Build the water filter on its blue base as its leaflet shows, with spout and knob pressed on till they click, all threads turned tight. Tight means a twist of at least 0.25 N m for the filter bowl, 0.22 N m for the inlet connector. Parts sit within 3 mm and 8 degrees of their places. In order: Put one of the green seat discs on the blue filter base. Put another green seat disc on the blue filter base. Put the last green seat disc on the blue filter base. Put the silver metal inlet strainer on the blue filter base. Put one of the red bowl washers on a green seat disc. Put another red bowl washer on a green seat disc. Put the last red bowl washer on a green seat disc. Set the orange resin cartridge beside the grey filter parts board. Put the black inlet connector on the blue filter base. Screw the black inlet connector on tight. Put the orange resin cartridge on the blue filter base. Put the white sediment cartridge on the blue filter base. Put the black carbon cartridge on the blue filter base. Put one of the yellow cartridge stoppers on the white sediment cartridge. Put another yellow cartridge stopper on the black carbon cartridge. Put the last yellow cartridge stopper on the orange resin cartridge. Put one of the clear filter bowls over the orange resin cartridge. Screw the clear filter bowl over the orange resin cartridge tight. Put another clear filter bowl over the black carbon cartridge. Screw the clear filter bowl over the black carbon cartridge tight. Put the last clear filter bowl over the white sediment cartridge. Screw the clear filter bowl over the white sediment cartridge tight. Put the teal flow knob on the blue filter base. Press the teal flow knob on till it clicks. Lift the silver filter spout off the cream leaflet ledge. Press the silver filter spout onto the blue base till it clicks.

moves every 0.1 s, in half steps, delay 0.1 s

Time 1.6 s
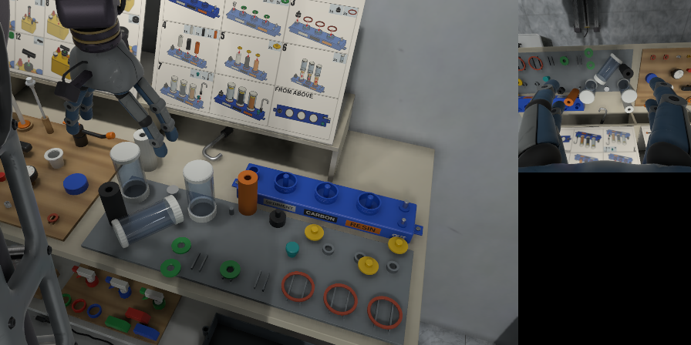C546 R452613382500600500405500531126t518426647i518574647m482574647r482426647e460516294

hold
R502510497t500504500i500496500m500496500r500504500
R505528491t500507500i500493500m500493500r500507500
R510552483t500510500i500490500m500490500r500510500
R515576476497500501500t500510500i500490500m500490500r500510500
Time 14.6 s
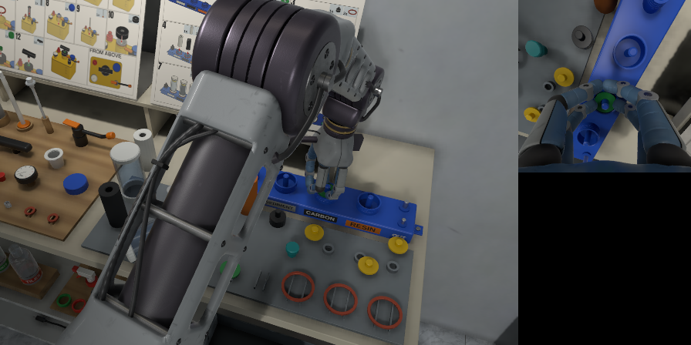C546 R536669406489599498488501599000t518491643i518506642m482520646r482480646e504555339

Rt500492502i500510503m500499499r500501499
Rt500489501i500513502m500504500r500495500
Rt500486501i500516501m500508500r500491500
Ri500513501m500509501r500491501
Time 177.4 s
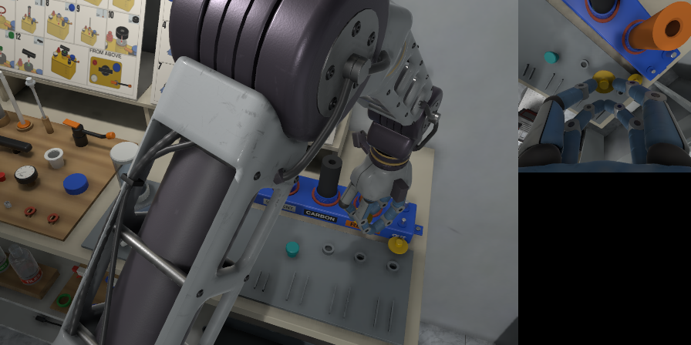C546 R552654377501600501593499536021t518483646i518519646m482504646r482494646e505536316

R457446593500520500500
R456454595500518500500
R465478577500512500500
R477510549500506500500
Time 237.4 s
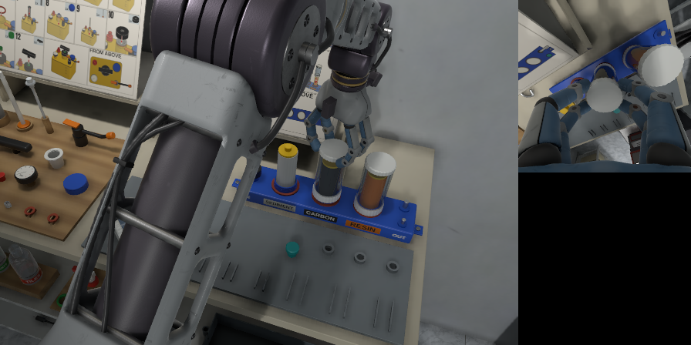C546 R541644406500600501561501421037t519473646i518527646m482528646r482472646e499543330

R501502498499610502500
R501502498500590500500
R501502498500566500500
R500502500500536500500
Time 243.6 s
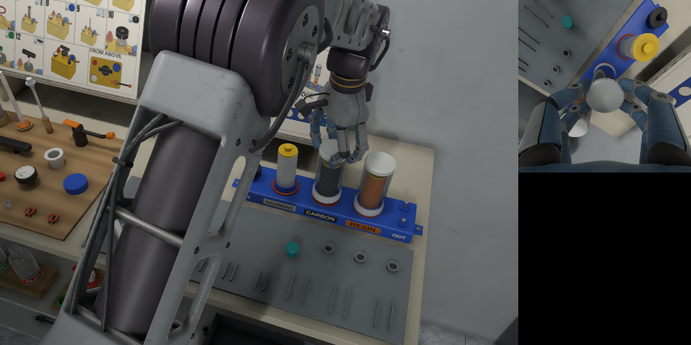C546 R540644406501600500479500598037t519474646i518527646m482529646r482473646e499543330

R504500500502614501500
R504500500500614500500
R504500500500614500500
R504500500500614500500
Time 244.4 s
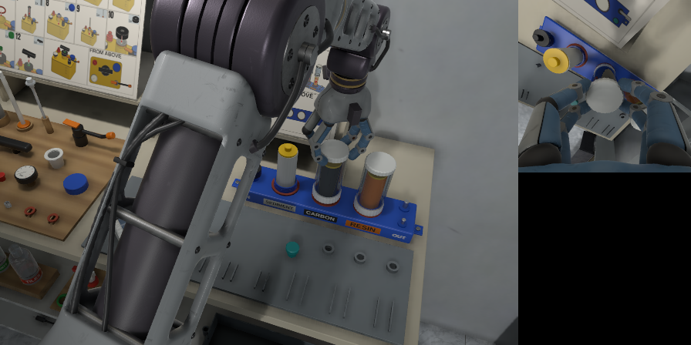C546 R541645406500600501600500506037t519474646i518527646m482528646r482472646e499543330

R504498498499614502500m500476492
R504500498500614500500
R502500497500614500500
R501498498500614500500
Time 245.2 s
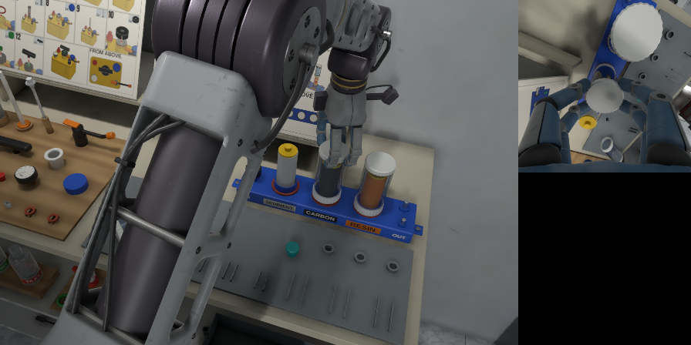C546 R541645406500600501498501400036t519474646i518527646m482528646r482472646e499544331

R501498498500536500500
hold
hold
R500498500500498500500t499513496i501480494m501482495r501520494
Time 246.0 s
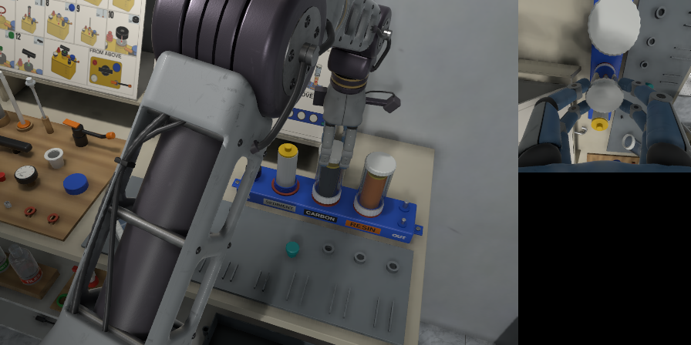C546 R541645406500600501484501401040t519472646i518528647m482530646r482470647e499544331

R500500500500494500500t500500499i500500499m500500499r500500499
R501500498500474500500t500497500i500502500m500503500r500498500
R501500498500448500500t500493500i500507500m500507500r500494500
R500500500500420500500t499492500i500508499m500508500r500493500
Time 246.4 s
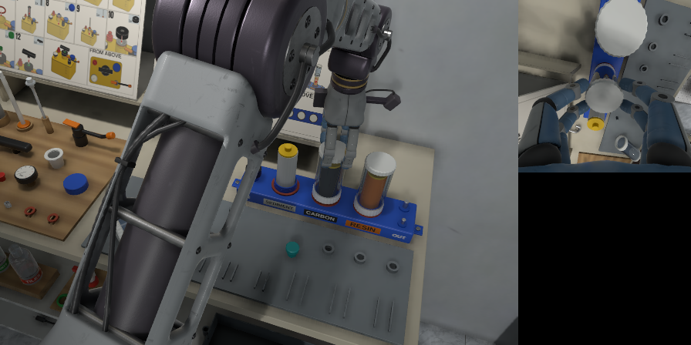C546 R541645406500600500504500400046t519469646i518531647m482533646r482467646e499544330

R499500502501398498500t499495501i500505500m500504501
R500500500501388498500m500500501r500499500
R500500500500386500500
R500500500500386500500t500501500
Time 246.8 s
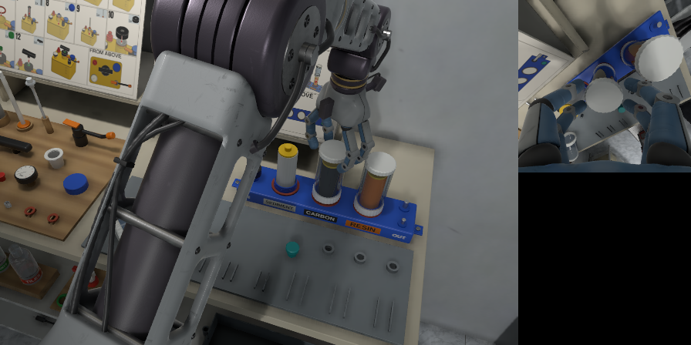C546 R541645406500600501575500434056t518464647i518536647m482536647r482463646e499543331

R500500500500386500500
R500500500500386500500
R502500501500386500500
R500500500501386498500
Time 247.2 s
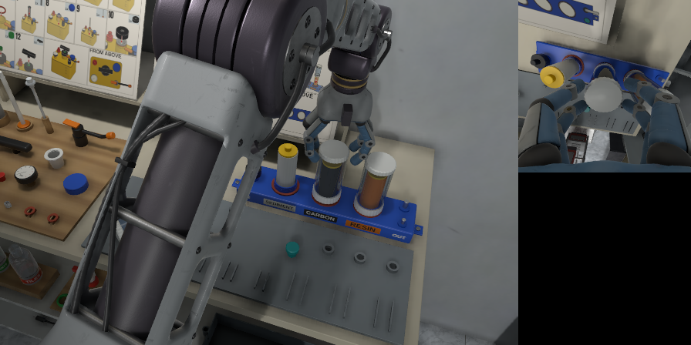C546 R541645406500600500600500504055t518464647i518536647m482536647r482464646e499544331

R500500500501386498500
R500500500500386500500
R500500500500386500500
R500500500500386500500
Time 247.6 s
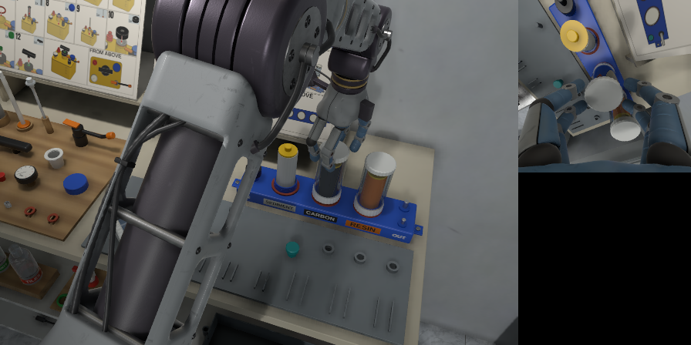C546 R541645406500600501562499579055t518464647i518536647m482536647r482464646e499543330

R500500500500386500500
R500500500500386500500
R500500500501386498500
R500500500501386498500
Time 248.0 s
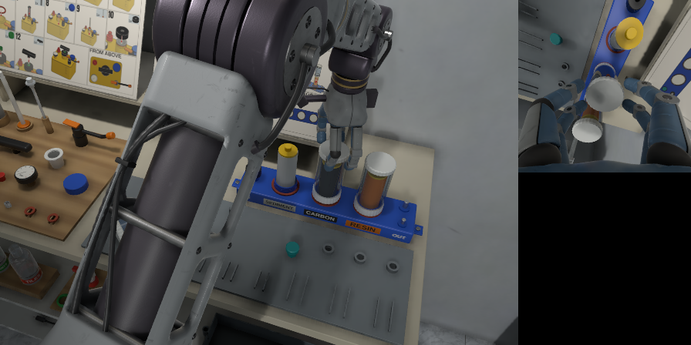C546 R541645406500600501469499595055t518464647i518536647m482536647r482464646e499543330

R500500500498386499500
R500500500498386499500
R500500500501386498500
R500500500501386498500
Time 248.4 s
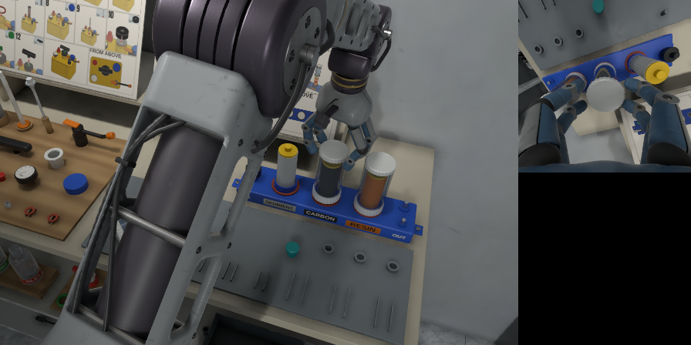C546 R541645406500600500412500548055t519464647i518536647m482536647r482464646e499544331

R500500500500386500500
R500500500500386500500
R500500500500390500500
R500500500500410500500
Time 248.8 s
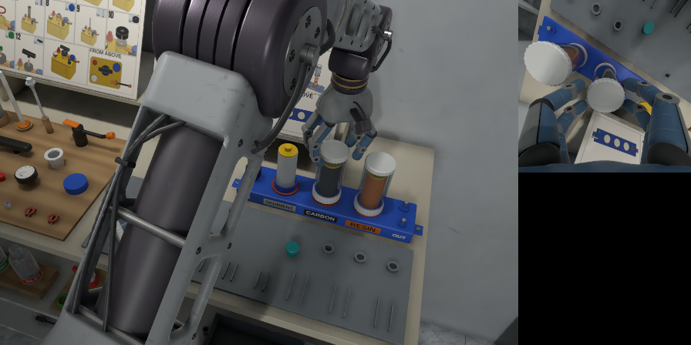C546 R541645406500600501407500464055t519464647i518536647m482536647r482464646e499544330

R500500500500436500500
R500500500501466498500
R500500500
hold
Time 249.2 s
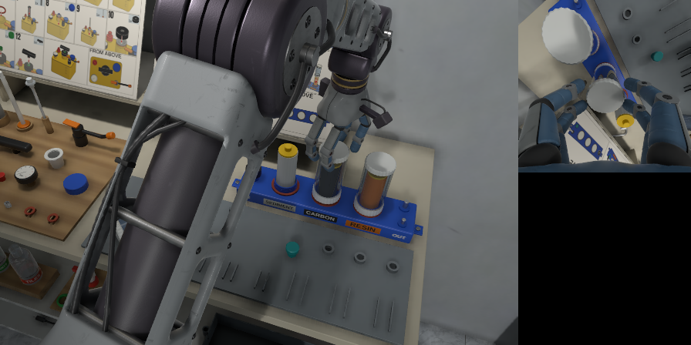C546 R541645406500600501428501430055t519464647i518536647m482536647r482464646e499543330

hold
Rt500504500i500496500m500496500r500503501
R500500500500502500500t500505500i500495500m500495500r500505501
R500500500500506500500t500505500i500495500m500495500r500505500
R500500500500510500500t500505500i500495500m500494500r500505500
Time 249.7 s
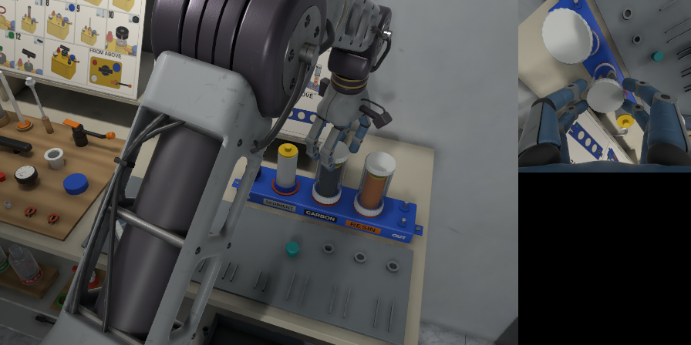C546 R541645406500600501427501432047t518469647i518532647m482532647r482467647e499543330

R500500500500528500500t500506500i500495500m500499500r500506500
R500500500499550502500t500506500i500495500r500505500
R500500500499580502500t500501499i500499499m500497499r500501499
R500500500500602500500t500507498i500489497m500486497r500511497
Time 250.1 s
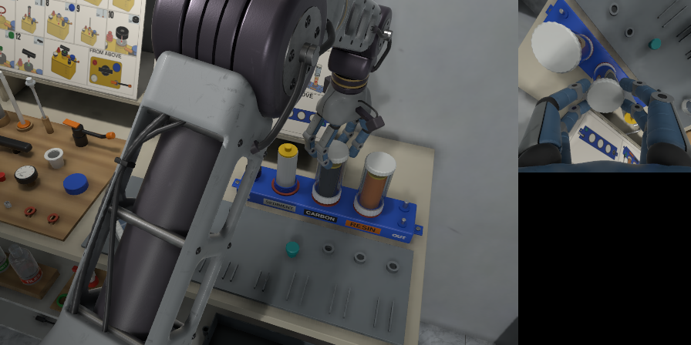C546 R541645406500600501411500455040t518473647i518529647m482532647r482471647e499543330

R500500500500612500500t500513495i500479493m500477493r500519494
R502500501500614500500t500519493i500472490m500470490r500527491
R502500501500614500500
R502498501500614500500t500517494
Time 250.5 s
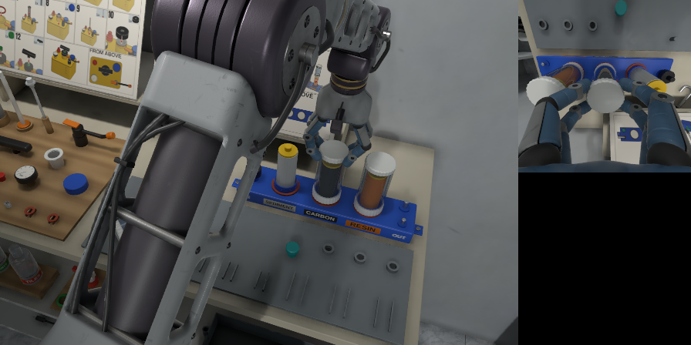C546 R541645406501600501412500547037t519475646i518528646m482529646r482473646e499543331

R502498501502614501500
R502498501502614501500
R503498502499614502500
R503498502499614502500
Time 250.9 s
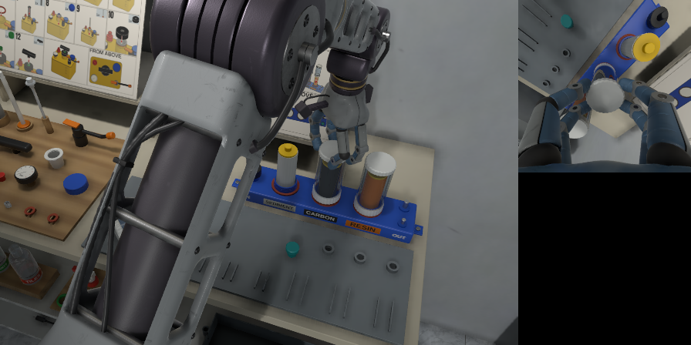C546 R540645406500600500478500598037t519475646i518528646m482529646r482473646e499544331

R503498502500616500500
R504498500500616500500
R504498500500614500500
R504498500500614500500
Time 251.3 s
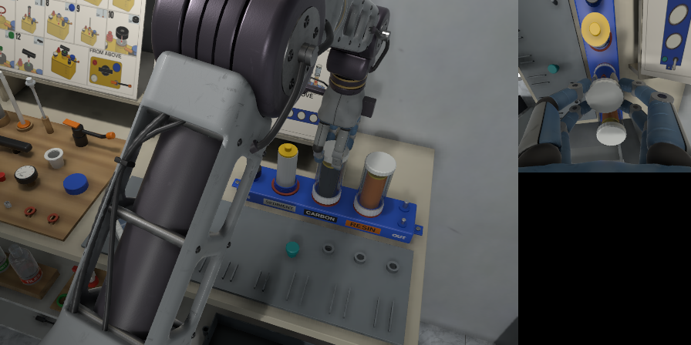C546 R540645406500600500561500580037t519474646i518527646m482529646r482473646e499544331

R504498500502614501500
R504498498502614501500
R504498498500614500500t499518494m500474491
R504498498500614500500
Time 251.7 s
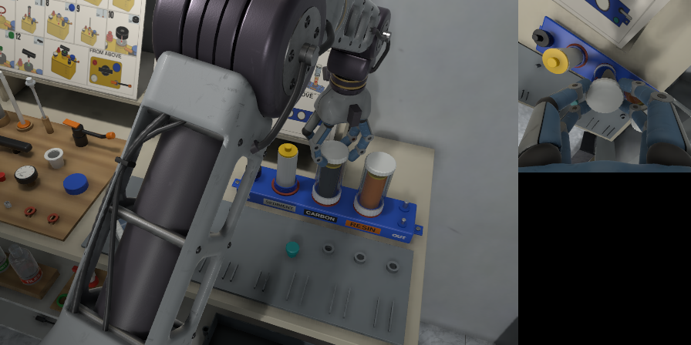C546 R540645406500600501599500516037t519474646i518527646m482528646r482472646e499544331

R504498498500614500500
R504498498500614500500
R504498498500614500500
R502498497500616500500
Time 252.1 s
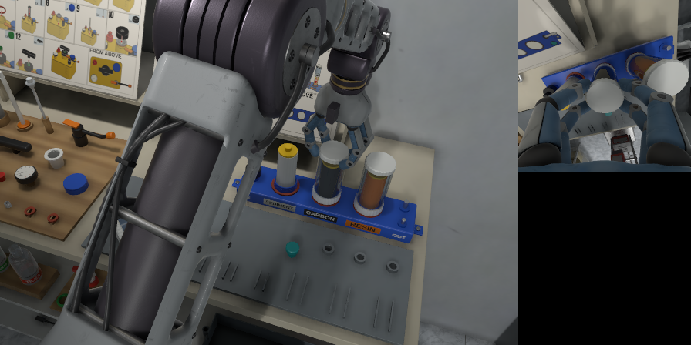C546 R541645406500600501577500436037t519474646i518527646m482528646r482472646e499544331

R501498498500616500500
R501498498500610500500
R501498498500590500500
R501498498500564500500
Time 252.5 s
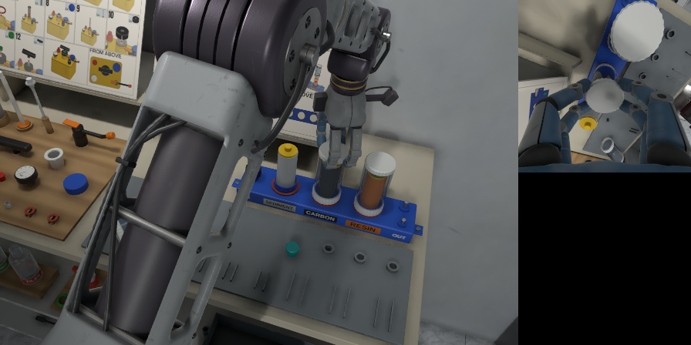C546 R541645406500600501504501400037t519474646i518527646m482528646r482472646e499544331

R501498498500534500500
R501498498500512500500
hold
hold
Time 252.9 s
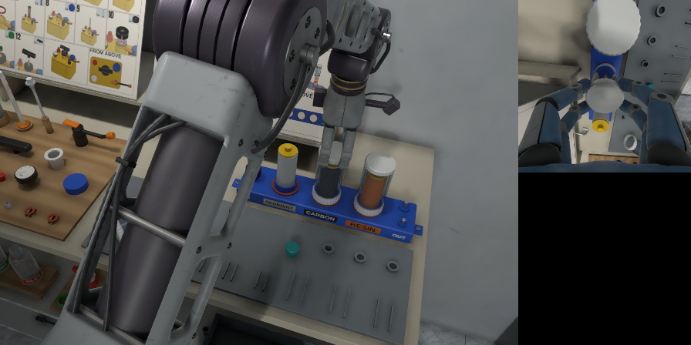C546 R541645406500600501481501402037t519474646i518527646m482528646r482472646e499544331

R501498498500498500500t499514496i501480494m501480494r501520494
R501498498500496500500t500505499i500493499m500493499r500507499
Rt500499500i500501500m500501500r500500501
R500498500500496500500r500499500
R500500500500496500500
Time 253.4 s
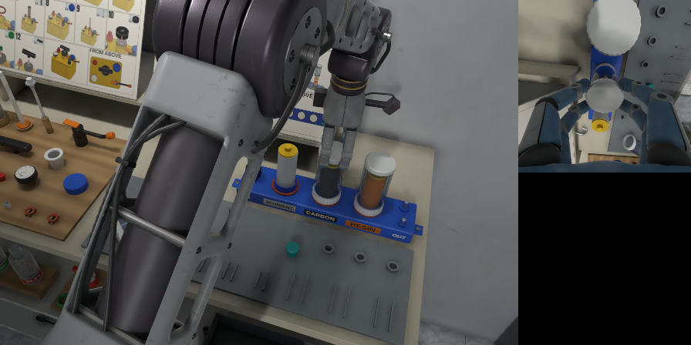C546 R541645406500600501482501402039t519473646i518528646m482529647r482471647e499544331

R500500500500492500500t500500499i500501500m500501500
R500500500500474500500t500498500i500502500m500503500r500498500
R500500500500450500500t500493500i500507500m500507500r500494500
R500500500501420498500t499491500m500507499r500493499
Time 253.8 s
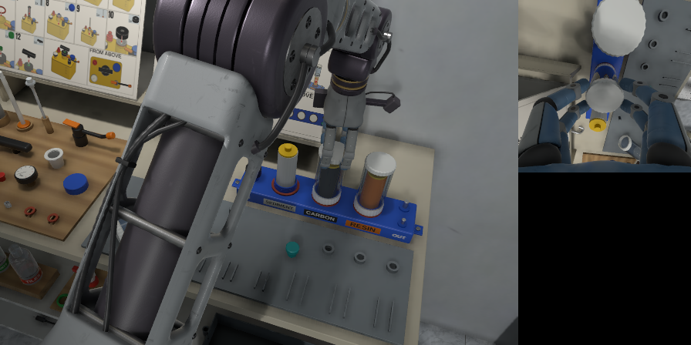C546 R541645406500600501497501400044t519471646i518530646m482532647r482468647e499544331

R500500500501396498500t499494500m500503500r500496500
R500500500498386499500t499498500i500502500r500499500
R500500500498386499500
R500500500500386500500
